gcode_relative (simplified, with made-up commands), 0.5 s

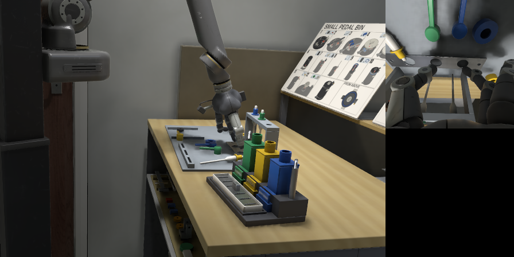R 565 -227 872, 30 -17 -94, 52 85 0, 59, tips 0 -42 176, 30 122 159, 0 40 178, -30 124 157. Base. Camera -450 -1146 1234, 64 73 -24, 76 -65 6

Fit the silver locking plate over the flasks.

G91 G1 X5.7 Y-4.5 Z-20.7 A0.0 B0.0 C0.0 S51.8
M100 (thumb) 0.0 2.6 0.0
M100 (index) 0.0 -0.6 0.7
M100 (middle) 0.0 -1.5 -0.5
M100 (ring) 0.0 1.0 0.2
